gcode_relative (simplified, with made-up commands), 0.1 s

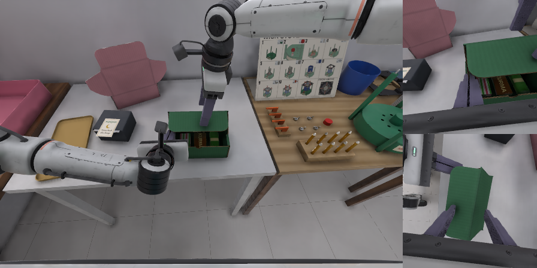R 530 -8 198, 7 15 -99, 100 4 7, 74. L 512 105 109, 85 3 -53, 4 -100 1, 2. Base. Head 0 52. Camera 145 0 569, 62 0 -78, 0 -100 0

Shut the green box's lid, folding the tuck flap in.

T1 G91 G1 X0.9 Y0.1 Z-2.7 A0.0 B0.0 C0.0 S74.2
T2 G91 G1 X0.0 Y0.0 Z0.0 A0.0 B0.0 C0.0 S0.0
